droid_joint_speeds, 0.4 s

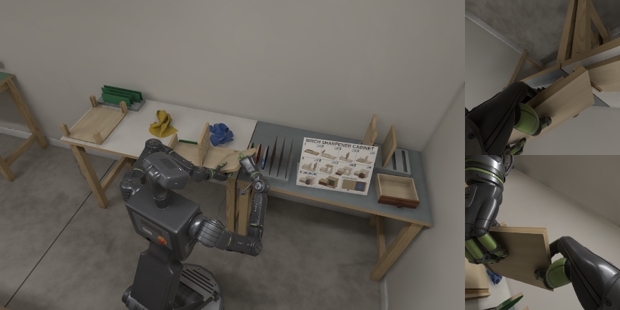R joints 31 24 -13 103 -91 44 111, 570 -85 249, 71 54 -45, -1 64 77, 12, tips 16 33 124, 23 61 126, 7 60 124, -10 43 56, -22 42 51. L joints 83 27 -100 118 14 -65 -48, 536 -1 174, 100 -1 2, -1 63 78, 12, tips 15 -29 124, 23 -56 126, 4 -56 125, -12 -56 121, -29 -54 110. Torso joints 460. Base. Camera -509 -654 1528, 60 36 -71, 52 -85 1

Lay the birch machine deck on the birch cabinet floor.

[-0.22, -0.17, 0.20, -0.12, 0.40, -0.04, -0.41, 0.80, 0.004, -0.066, 0.022, 0.003, 0.041, 0.011, 0.004, 0.044, 0.017, 0.000, 0.000, 0.000, 0.000, 0.000, 0.000, 0.15, -0.12, -0.09, -0.04, 0.23, -0.19, -0.24, 1.00, 0.000, 0.000, 0.000, 0.000, 0.000, 0.000, 0.000, 0.000, 0.000, 0.000, 0.000, 0.000, 0.000, 0.000, 0.000, 0.000, 0.000, 0.000, 0.000]
